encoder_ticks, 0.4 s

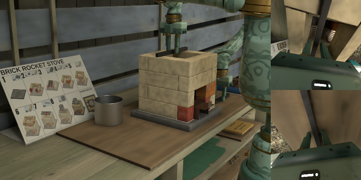R joints 74 49 -120 97 -128 56 -46, 372 -294 29, 0 1 -100, 100 1 0, 35. L joints 99 10 -101 83 -113 97 -47, 469 8 303, 0 0 -100, -100 -1 0, 30. Torso joints 426. Base. Camera -297 1232 528, 60 -75 -27, -78 -62 0
2885,2608,683,3147,589,2688,1530,35,3178,2166,900,2996,767,3152,1510,30,426,0,0,2048

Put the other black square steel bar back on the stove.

2889,2611,683,3151,590,2691,1529,0,3178,2169,900,3001,765,3151,1514,46,426,0,0,2048
